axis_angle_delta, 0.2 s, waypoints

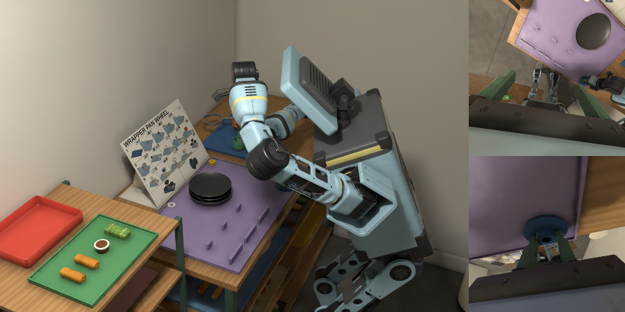R 273 -247 854, -45 16 -88, -35 -94 0, 33. L 425 76 1266, 0 0 -100, 0 -100 0, 110. Base. Camera 286 1674 2193, 9 -84 -54, -99 -10 0

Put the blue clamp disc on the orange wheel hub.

right position: 0.0 -0.2 0.9; rotation: 0.00 0.00 1.00 0.5; gripper: 0.0
left position: 0.0 0.0 0.0
base: 0.0 0.0 0.0
